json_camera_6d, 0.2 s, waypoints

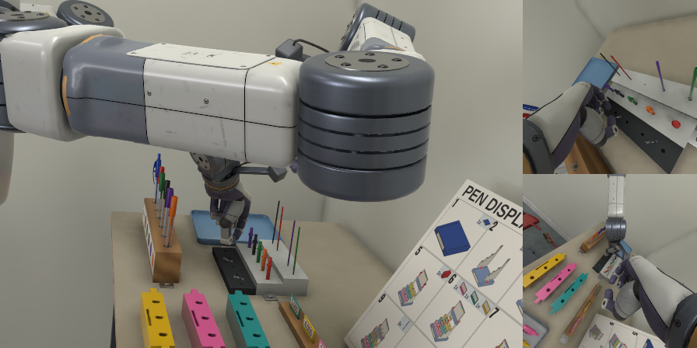R 54 5 921, -13 96 24, -39 -27 88, 3, tips 17 34 106, 18 61 108, 6 43 74, -10 40 66, -21 39 59. L -54 126 1235, -13 96 23, -27 19 -94, 5, tips 17 -32 107, 18 -62 108, 6 -43 74, -10 -40 66, -21 -40 59. Camera 1245, 13 -96 -23
{"right": {"position": [0.054, 0.005, 0.921], "rotation": [-0.913, -0.024, -0.407, -0.386, -0.269, 0.882], "gripper": 0.003, "thumb": [0.017, 0.034, 0.106], "index": [0.018, 0.061, 0.108], "middle": [0.006, 0.043, 0.074], "ring": [-0.010, 0.040, 0.066], "little": [-0.021, 0.039, 0.059]}, "left": {"position": [-0.054, 0.126, 1.235], "rotation": [0.954, 0.185, -0.236, -0.270, 0.192, -0.943], "gripper": 0.005, "thumb": [0.017, -0.032, 0.107], "index": [0.018, -0.062, 0.108], "middle": [0.006, -0.043, 0.074], "ring": [-0.010, -0.040, 0.066], "little": [-0.021, -0.040, 0.059]}}

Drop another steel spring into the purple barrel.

{"right": {"position": [0.054, 0.005, 0.921], "rotation": [-0.913, -0.025, -0.407, -0.386, -0.269, 0.882], "gripper": 0.003, "thumb": [0.017, 0.034, 0.106], "index": [0.018, 0.060, 0.108], "middle": [0.006, 0.044, 0.074], "ring": [-0.010, 0.040, 0.066], "little": [-0.021, 0.039, 0.059]}, "left": {"position": [-0.058, 0.151, 1.242], "rotation": [0.954, 0.182, -0.238, -0.272, 0.194, -0.943], "gripper": 0.005, "thumb": [0.018, -0.032, 0.107], "index": [0.018, -0.062, 0.108], "middle": [0.006, -0.043, 0.074], "ring": [-0.010, -0.040, 0.066], "little": [-0.021, -0.040, 0.059]}}
